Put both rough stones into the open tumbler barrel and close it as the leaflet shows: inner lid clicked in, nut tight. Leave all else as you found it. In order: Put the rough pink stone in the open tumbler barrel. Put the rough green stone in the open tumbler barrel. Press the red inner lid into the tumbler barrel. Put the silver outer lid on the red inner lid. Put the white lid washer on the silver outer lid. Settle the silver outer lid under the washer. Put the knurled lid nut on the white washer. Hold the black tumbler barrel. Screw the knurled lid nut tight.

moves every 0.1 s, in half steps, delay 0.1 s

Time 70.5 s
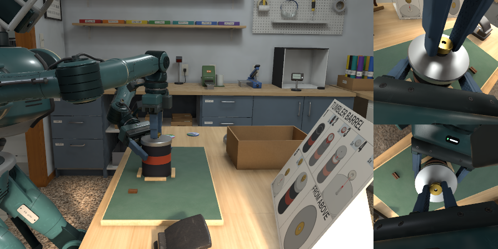C513 R480568494500600501542499591025e447519427 L480581491566543438432500427088e438539598

R502500498498610500500
R502500498498612500500
R502500498498608500500
R500500500500486500500 L500500500
hold
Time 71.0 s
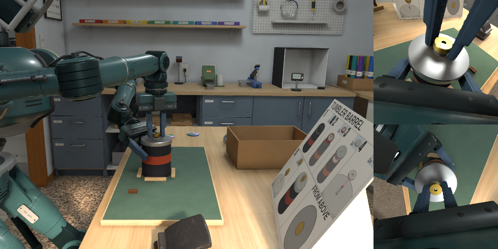C513 R480568494500600500597500525026e446518427 L480581491566543438431500427088e438538598

hold
hold
hold
R500500502502528500500
R500500502502556500500
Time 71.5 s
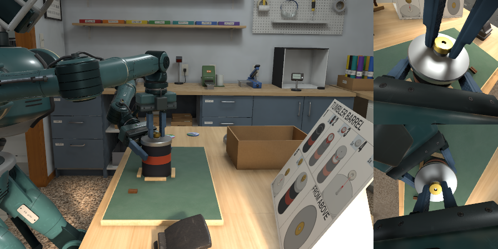C513 R480568494500600500589499546025e446519427 L480581491566543438432500427088e438539598

R500500500500568500500
R500500500500564500500
R500500500500556500500
R500500500500548500500
R500500500500530500500
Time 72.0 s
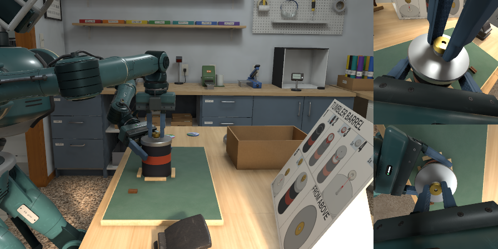C513 R480568494501600501600499498024e446518427 L480581491566543438431500427088e438538598

hold
hold
R500500498500504502526 L502500500500496500522
hold
hold
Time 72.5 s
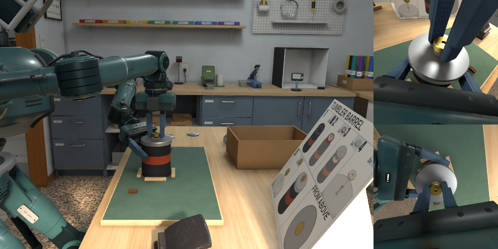C513 R480568494500600501599500486029e446518427 L480581490565543437430500428089e438538598

hold
hold
hold
R500496502 L495498503
R500476500 L482488516
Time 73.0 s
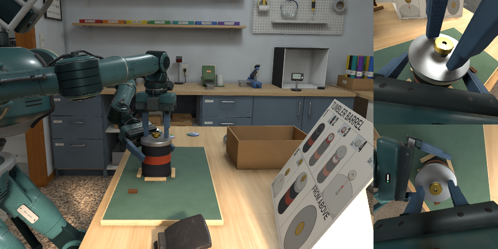C513 R480568494500600501599500485050e446518427 L480581491566543438431500427110e438538598

R500452500 L463476535
R498426500 L445464551
R500410500e492450510 L435458561
R500402498e483426513 L430456564
R500408498e476416515 L433456563
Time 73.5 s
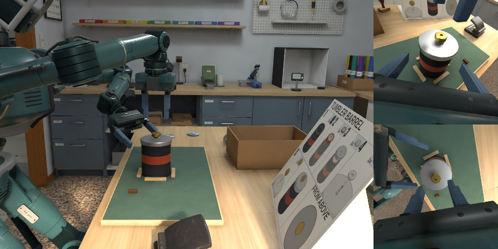C513 R480551494500600501599500485050e445511428 L467573502566543438431500427110e432535609

R500424500e476428515 L445466551
R500446500e481448512 L469480530
R500474500e488472508 L489492512
R500492500
R500500500
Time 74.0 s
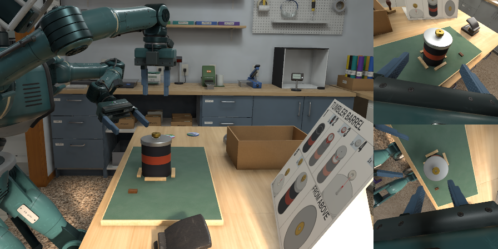C513 R479537494500600501599500485050e440495431 L458567511566543438431501427110e422530620

hold
hold
hold
hold
hold
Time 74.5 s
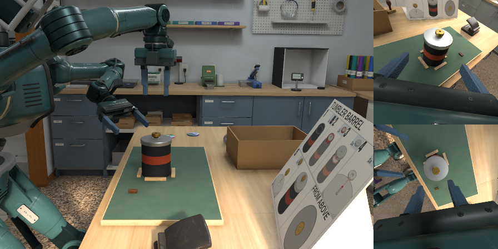C513 R479536494500600501599500485050e440495431 L458567511566543438431501427110e422530620

hold
hold
hold
hold
hold
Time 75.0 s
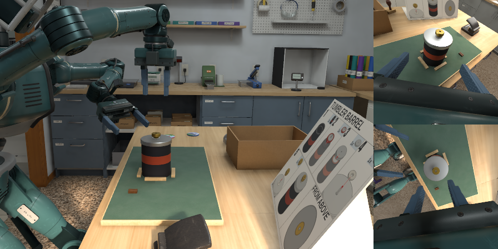C513 R479536494500600501599500485050e440495431 L458567511566543438431501427110e422530620

done
